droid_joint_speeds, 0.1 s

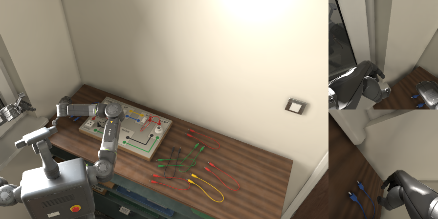R joints 115 26 -100 95 47 -74 35, 651 -108 937, 39 -50 -77, 85 52 9, 12, tips 15 27 125, 15 65 125, 7 44 75, -10 40 66, -21 39 60. L joints 128 43 -93 108 70 -70 115, 585 100 1068, 32 -55 -77, -87 -50 0, 18, tips 15 -24 124, 15 -70 125, 7 -44 74, -10 -40 66, -21 -39 60. Torso joints 169. Base. Camera -786 -246 2364, 64 -22 -74, -30 -95 2

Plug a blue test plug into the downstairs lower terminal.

[-0.16, -0.40, -0.30, -0.15, -0.51, -0.40, 0.27, 0.87, 0.000, 0.000, 0.000, 0.000, 0.000, 0.000, 0.000, 0.000, 0.000, 0.000, 0.000, 0.000, 0.000, 0.000, 0.000, 0.00, 0.00, 0.00, 0.00, 0.00, 0.00, 0.00, 0.81, 0.000, 0.000, 0.000, 0.000, 0.000, 0.000, 0.000, 0.000, 0.000, 0.000, 0.000, 0.000, 0.000, 0.000, 0.000, 0.000, 0.000, 0.000, 0.00]
